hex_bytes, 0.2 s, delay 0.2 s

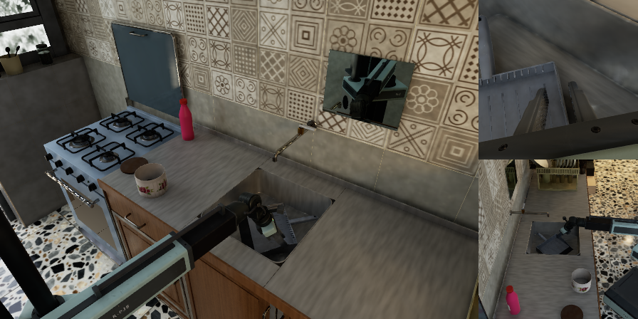R 136 1009 897, 49 87 7, 14 0 -99, 33. Camera 1816, -2 57 82, 100 4 0

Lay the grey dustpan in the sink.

87E8007327FF7C3801B3A
